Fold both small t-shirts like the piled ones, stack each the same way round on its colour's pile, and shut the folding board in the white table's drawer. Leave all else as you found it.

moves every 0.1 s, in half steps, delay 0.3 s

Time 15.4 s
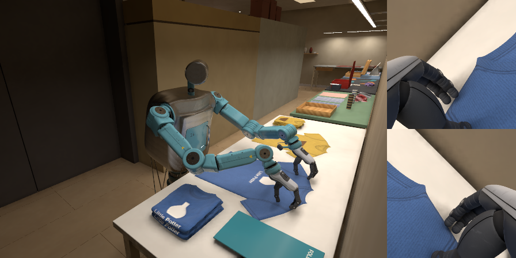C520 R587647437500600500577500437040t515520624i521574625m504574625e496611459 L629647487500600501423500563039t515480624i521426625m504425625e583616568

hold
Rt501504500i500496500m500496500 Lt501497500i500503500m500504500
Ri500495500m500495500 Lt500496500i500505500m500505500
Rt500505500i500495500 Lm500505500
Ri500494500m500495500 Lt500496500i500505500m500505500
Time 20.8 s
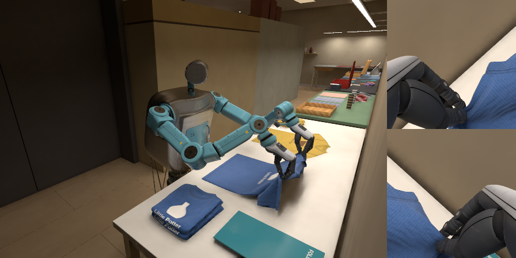C520 R584616440507600494577491437000t515535624i522549625m503546624e496601454 L626616490507600494423509563000t516464625i522451625m505455624e588608568

R500498500 L500498500
R499488501e499494507 L499488501e497486500
R499474501e500482514 L499474501e492474500
R499462501e500470520 L499462501e484462499
R499456501499500499500e500462523 L499456501e482456496
R499448499e502456521 L500448500e483448495
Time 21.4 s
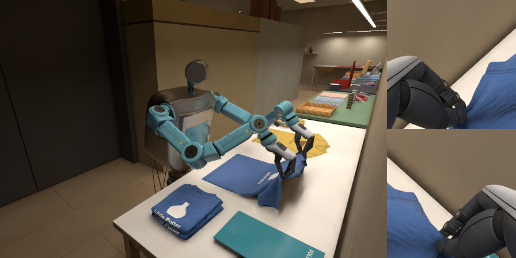C520 R584613440507600494577491437000t515535624i522549625m503546624e496599455 L626613490507600494423509563000t516464625i522451625m505455624e587605568

R500448500e502454518 L500448500e484448496
R500456500e500454517 L500454500500500497500e486452497
R500460500e499456516 L500460500e486454500
R500460500e499456516 L500460500e486452500
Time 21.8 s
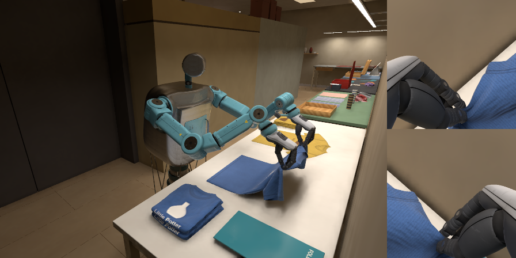C520 R584601440508600494577490437000t515535624i522549625m503546624e497590459 L625601490507600494423509563000t516464625i522451625m505455624e584594567

R500460500e499456516 L500462500e486452500
R500460500e499454516 L500460500e486452500
R500460500e499454516 L500460500e487450499
R500460500e499454516 L500460500e487450499
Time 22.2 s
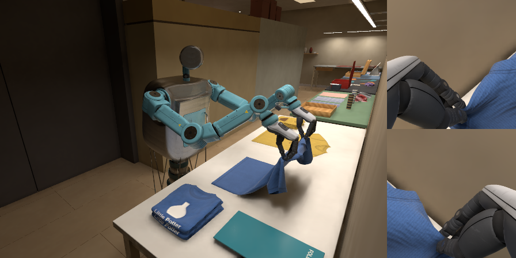C520 R584592440507600494577490437000t515535624i522549625m503546624e497580463 L625592490508600494423509563000t516464625i522451625m505455624e581584567

R500458500e500452514 L500458500e487450499
R500458500e500452514 L500458500e487450499
R500456500e500452514 L500456500e489448497
R500460500e500452514 L500460500e489450497
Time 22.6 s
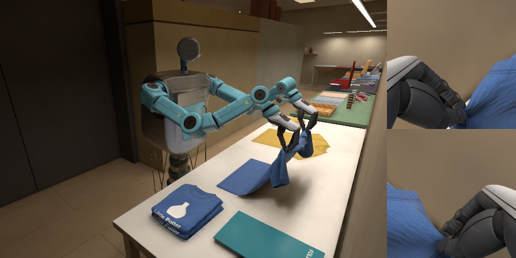C520 R584584440507600494577490437000t515535624i522549625m503546624e496570466 L625584490508600494423509563000t516464625i522451625m505455624e578573567

R501460499e502452516 L501460501501500501500e489450497
R501464499501500501500e503456517 L503464500e487452496
R500470500e502460516 L501470499e489458497
R500482500e499472513 L500482500e487470499
